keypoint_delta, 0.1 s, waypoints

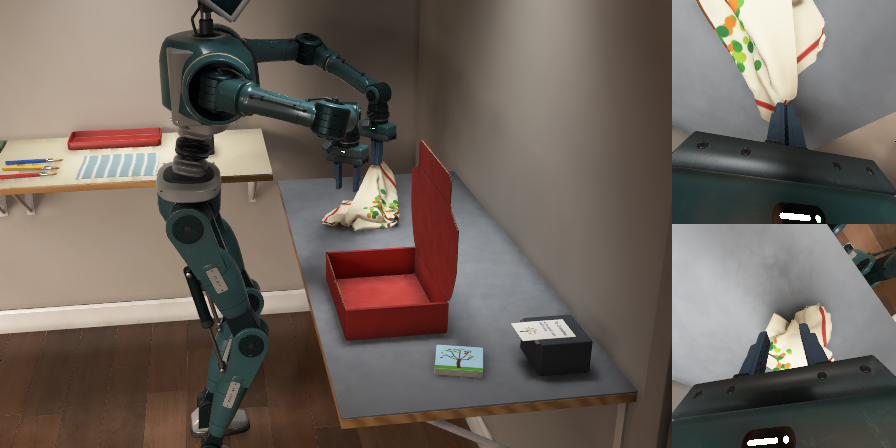R 27 856 2383, -1 100 1, -89 -1 46, 42. L 120 867 2645, -1 100 0, -77 -1 64, 2. Base. Camera 996, 0 38 93, 100 1 0

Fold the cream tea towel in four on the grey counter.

R500508552500501503499500501 L542496505505501499497501503 B500500500
